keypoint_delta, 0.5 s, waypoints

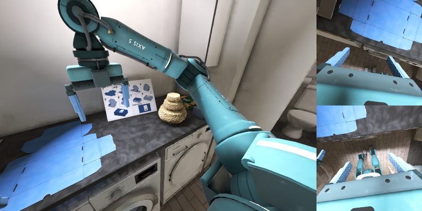R -150 153 267, 0 100 0, 79 0 61, 110. L -436 335 79, -26 90 34, 79 -1 62, 110. Base. Head -38 28. Camera 506, 0 47 88, 100 0 0

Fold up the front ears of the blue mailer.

R499500500500500499500500499 L499501500500499500500499500 B554573465
